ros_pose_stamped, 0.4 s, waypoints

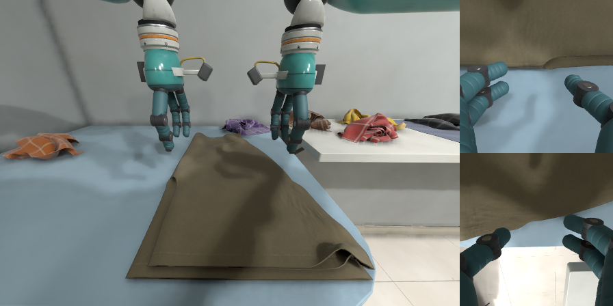R 493 -115 61, 0 -1 -100, 100 0 0, 55, tips 0 -36 145, 12 36 146, -12 36 146. L 496 112 66, 0 -1 -100, -100 0 0, 59, tips 0 39 145, 12 -38 146, -12 -37 146. Base. Head 0 25. Camera 194 0 168, 91 0 -42, 0 -100 0
right_pose: {position: {x: 0.4926, y: -0.1155, z: 0.0610}, orientation: {x: 0.708, y: 0.706, z: -0.004, w: 0.001}}
right_gripper: {position: 0.0551}
right_thumb: {thumb_x: 0.0000, thumb_y: -0.0363, thumb_z: 0.1450}
right_index: {index_x: 0.0115, index_y: 0.0360, index_z: 0.1462}
right_middle: {middle_x: -0.0115, middle_y: 0.0360, middle_z: 0.1460}
left_pose: {position: {x: 0.4955, y: 0.1118, z: 0.0659}, orientation: {x: 0.706, y: -0.708, z: 0.003, w: 0.005}}
left_gripper: {position: 0.0594}
left_thumb: {thumb_x: 0.0000, thumb_y: 0.0391, thumb_z: 0.1453}
left_index: {index_x: 0.0115, index_y: -0.0376, index_z: 0.1464}
left_middle: {middle_x: -0.0115, middle_y: -0.0374, middle_z: 0.1463}
base: {forward: 0.0000, left: 0.0000, turn_left: 0.000}
head: {pan: -0.001, tilt: 0.437}

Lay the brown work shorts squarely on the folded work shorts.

right_pose: {position: {x: 0.4904, y: -0.1157, z: -0.0058}, orientation: {x: 0.709, y: 0.705, z: -0.004, w: 0.002}}
right_gripper: {position: 0.0596}
right_thumb: {thumb_x: 0.0000, thumb_y: -0.0388, thumb_z: 0.1453}
right_index: {index_x: 0.0115, index_y: 0.0381, index_z: 0.1467}
right_middle: {middle_x: -0.0115, middle_y: 0.0381, middle_z: 0.1465}
left_pose: {position: {x: 0.4967, y: 0.1003, z: -0.0013}, orientation: {x: 0.703, y: -0.711, z: 0.003, w: 0.005}}
left_gripper: {position: 0.0604}
left_thumb: {thumb_x: 0.0000, thumb_y: 0.0399, thumb_z: 0.1454}
left_index: {index_x: 0.0115, index_y: -0.0379, index_z: 0.1463}
left_middle: {middle_x: -0.0115, middle_y: -0.0377, middle_z: 0.1461}
base: {forward: 0.0000, left: -0.0002, turn_left: 0.000}
head: {pan: 0.001, tilt: 0.437}
